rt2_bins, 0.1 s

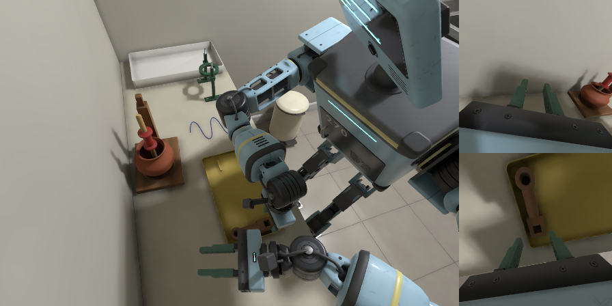R 431 68 72, 0 1 -100, -20 -98 -1, 53. L 664 107 233, 85 -49 -20, -50 -87 -1, 32. Base. Camera 678 206 765, -30 -49 -82, -87 49 3

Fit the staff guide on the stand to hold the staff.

0 129 127 126 128 128 128 131 128 128 128 128 128 128 181 128 128 128
